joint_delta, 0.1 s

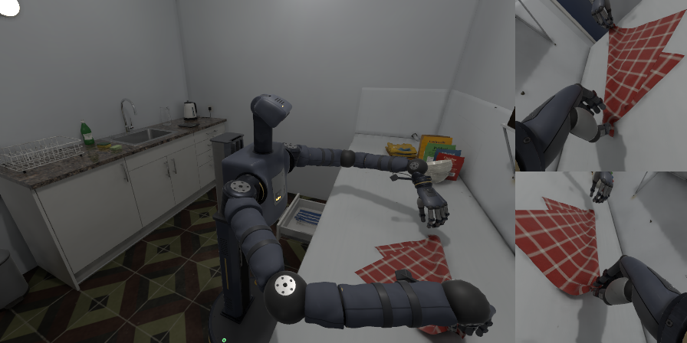R joints 78 45 -70 69 107 -62 -52, 665 -231 958, 17 7 -98, 39 91 13, 0, tips 15 38 125, 22 52 126, 1 52 127, -12 47 121, -28 48 110. L joints 76 44 -67 73 101 -61 -45, 664 209 961, 17 -6 -98, -42 90 -13, 27, tips 15 -25 124, 21 -68 126, 4 -68 125, -13 -68 122, -27 -69 110. Torso joints 644. Base. Camera 411 -760 1525, -41 81 -41, 89 45 -1

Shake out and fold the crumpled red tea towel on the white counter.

Rt503532485i497482492m503489494r500500500l500500500 L504504500509496500516499t500500500i500500500m500499500l500500500 B500500500
